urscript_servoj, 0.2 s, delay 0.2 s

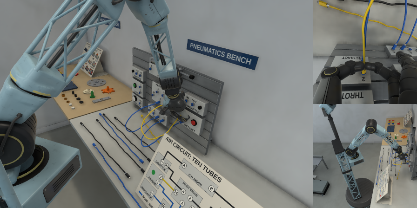R joints 46 37 20 114 -51 9 -42, 683 -337 202, 40 -15 -91, 50 86 7, 0, tips 0 -12 158, 30 95 176, 0 8 161, -30 95 176. Torso joints 602. Base. Camera -202 -471 769, 84 25 -49, 31 -95 5
servoj([0.8051, 0.6407, 0.3526, 1.9956, -0.8949, 0.1607, -0.7325])
rq_move(255)
set_thumb([0.000, -0.012, 0.158])
set_index([0.030, 0.095, 0.176])
set_middle([0.000, 0.008, 0.161])
set_ring([-0.030, 0.095, 0.176])
set_torso([0.602])
set_base([0.000, 0.000, 0.0000])

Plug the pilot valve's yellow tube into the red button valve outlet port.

servoj([0.7991, 0.6370, 0.3454, 2.0009, -0.8974, 0.1520, -0.7281])
rq_move(253)
set_thumb([0.000, -0.017, 0.157])
set_index([0.030, 0.117, 0.163])
set_middle([0.000, 0.013, 0.159])
set_ring([-0.030, 0.117, 0.164])
set_base([0.000, 0.000, -0.0002])
